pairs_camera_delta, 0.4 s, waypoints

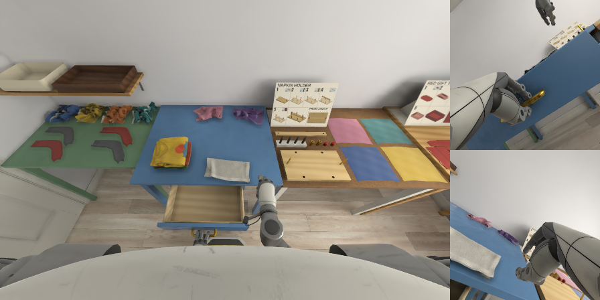R 162 159 719, 2 -8 100, 11 -99 -8, 21, tips 14 25 134, 16 77 135, 7 47 80, -11 43 71. L -103 444 779, 0 -13 99, 0 99 13, 0, tips 18 -47 132, 31 -61 135, 5 -58 134, -12 -63 131. Base. Head 0 54. Camera 1577, 0 -59 -81

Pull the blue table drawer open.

R: position x=+0 y=+0 z=-1 grip=+1 thumb thumb_x=+0 thumb_y=+0 thumb_z=+0 index index_x=+1 index_y=+0 index_z=+0 middle middle_x=+0 middle_y=+0 middle_z=+0 ring ring_x=+0 ring_y=+1 ring_z=-1 | L: position x=+1 y=+2 z=-5 rotation rx=+0.1 ry=+0.0 rz=+0.1 grip=+9 thumb thumb_x=-2 thumb_y=+10 thumb_z=+0 index index_x=-2 index_y=-7 index_z=-1 middle middle_x=+0 middle_y=-10 middle_z=-1 ring ring_x=+0 ring_y=-8 ring_z=+0 | base forward=+0 left=+0 turn_left=+0.0
